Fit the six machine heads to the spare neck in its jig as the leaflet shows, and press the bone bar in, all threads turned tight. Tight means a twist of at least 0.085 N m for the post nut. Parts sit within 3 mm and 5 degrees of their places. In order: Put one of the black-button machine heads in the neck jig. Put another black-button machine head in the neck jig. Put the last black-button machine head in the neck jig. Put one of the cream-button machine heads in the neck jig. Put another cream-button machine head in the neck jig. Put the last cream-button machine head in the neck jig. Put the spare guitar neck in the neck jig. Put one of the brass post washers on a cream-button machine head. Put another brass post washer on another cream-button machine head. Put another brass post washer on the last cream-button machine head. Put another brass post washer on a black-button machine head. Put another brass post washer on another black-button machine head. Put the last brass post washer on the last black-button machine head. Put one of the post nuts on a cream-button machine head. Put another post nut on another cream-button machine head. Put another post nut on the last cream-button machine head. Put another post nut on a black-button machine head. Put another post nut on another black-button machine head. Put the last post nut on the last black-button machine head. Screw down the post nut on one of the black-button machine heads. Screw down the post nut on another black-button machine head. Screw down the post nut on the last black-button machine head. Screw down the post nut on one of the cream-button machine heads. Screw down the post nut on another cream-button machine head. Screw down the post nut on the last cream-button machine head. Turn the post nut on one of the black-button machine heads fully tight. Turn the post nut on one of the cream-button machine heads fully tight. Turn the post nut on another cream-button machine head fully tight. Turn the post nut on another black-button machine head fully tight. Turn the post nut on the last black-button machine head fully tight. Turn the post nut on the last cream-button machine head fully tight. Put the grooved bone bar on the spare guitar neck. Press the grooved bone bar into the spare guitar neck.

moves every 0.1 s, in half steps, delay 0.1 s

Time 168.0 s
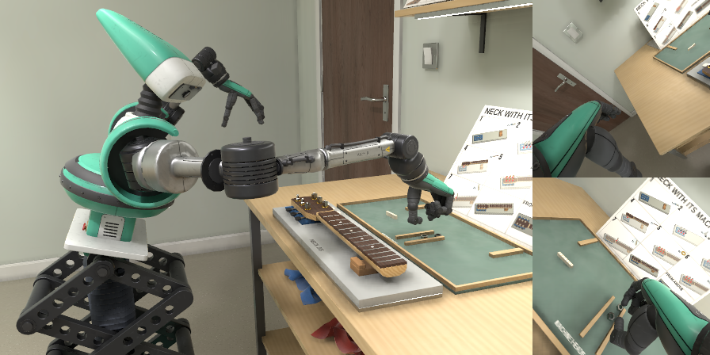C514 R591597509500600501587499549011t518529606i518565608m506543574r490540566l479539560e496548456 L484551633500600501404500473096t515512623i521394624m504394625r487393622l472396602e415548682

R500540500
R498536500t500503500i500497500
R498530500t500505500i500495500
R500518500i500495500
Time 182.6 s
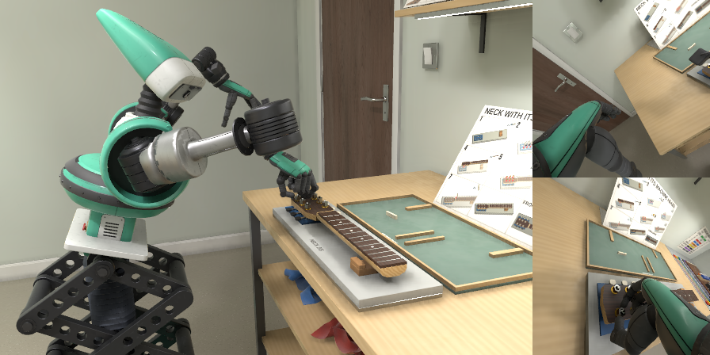C514 R522594557500600501594500465009t518529606i518562608m507545565r490542557l478541552e507534482 L484551633500600501404500473096t515512623i521394624m504394625r487393622l472396602e415547682

Rm500499507r500499503
R500492500m500500506r500500502l500500503
R500480500r500500502l500500502
R500460500500498500500r500500502
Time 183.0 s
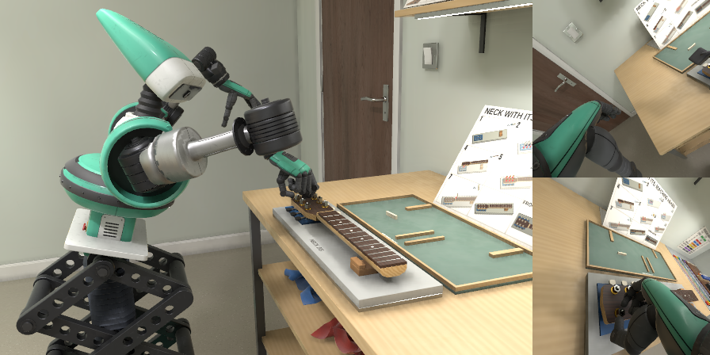C514 R522592557500600501594500465009t518530606i518564608m507544573r490541562l478541557e507534481 L484551633500600501404500473096t515512623i521394624m504394625r487393622l472396602e415547682

R500438498500494500500r500500502l500500501e486472488
R500434498500482500500m499500501r500500502l501500501 Le504504500
R500450500500464500500r500500502
R500476500498442500500m500500501
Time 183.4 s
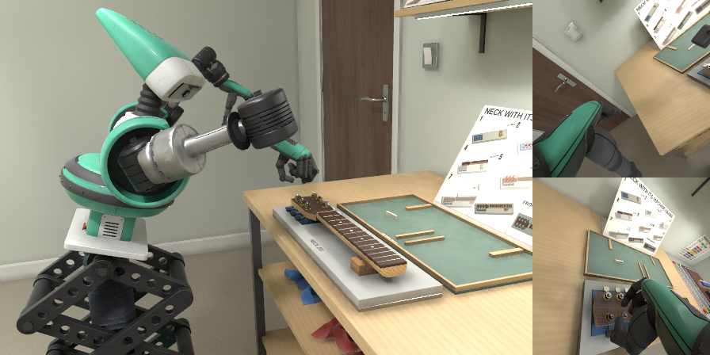C514 R522582557500600501596500473009t518530606i517564608m506544574r490541564l478540558e505530479 L484551633500600501404501473096t515512623i521394624m504394625r487393622l472396602e415547682

R500490502500422500500r500500501l500499501
R498498500500410500500r500499501e465528418
R498500500502404500500
R498498502502408500500
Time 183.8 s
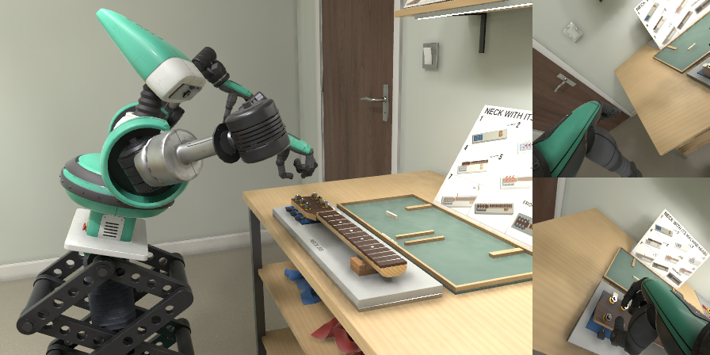C514 R522580557500600500597500526009t518530606i517564608m507544574r490540565l478539559e501533467 L484551632500600501404500473096t515512623i521394624m504394625r487393622l472396602e415548682

R500500502502418500500
R500500502502434500500
R500500500502456500500
R500500500502474500500
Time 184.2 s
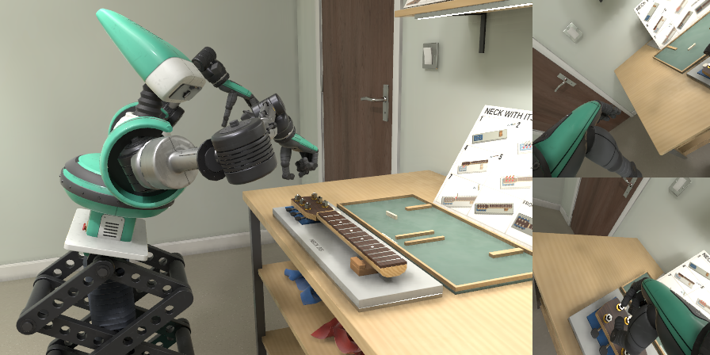C514 R523580557500600501568499573009t518530606i517564608m507544574r490540566l478539559e494541455 L484551633500600501404500473096t515512623i521394624m504394625r487393622l472396602e415548682

hold
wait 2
Rt500499501i500501501
Rt500493509i498509510
Rt501481517i497525517
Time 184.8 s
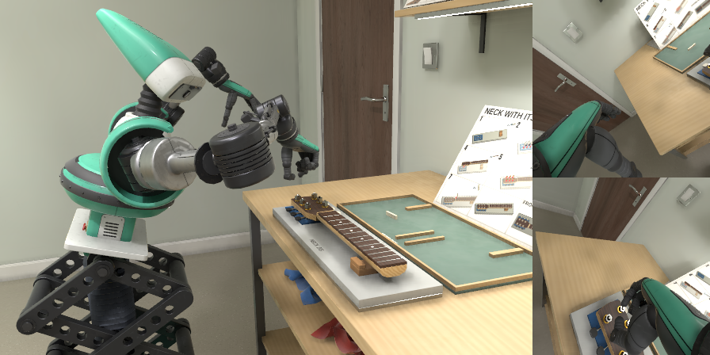C514 R523580557500600501565499576010t518529607i517564609m507544574r490540566l478539559e494541454 L484551633500600501404500473096t515512623i521394624m504394625r487393622l472396602e415548682

Rt499468516i498533514
Rt500469508i500527505
Rt498477500i501516498
Rt498489498
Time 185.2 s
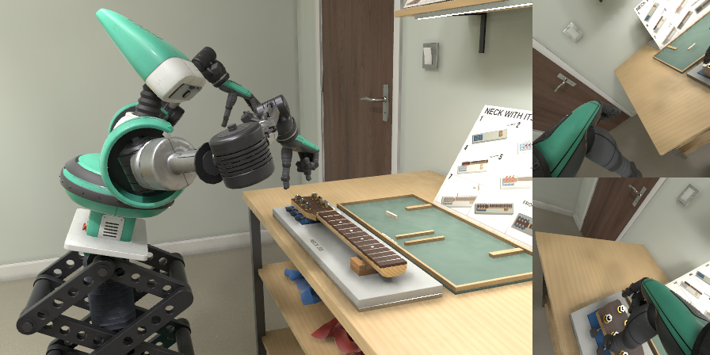C514 R523580557500600501565499576062t517495625i515601625m507544574r490540566l478539559e494541454 L484551633500600501404500473096t515512623i521394624m504394625r487393622l472396602e415548682

hold
hold
R500498500500494500500t499502501i500497501
R500498500500488500500t500508501i500492501
R500500500498474500500t500512501i500488500e498500496
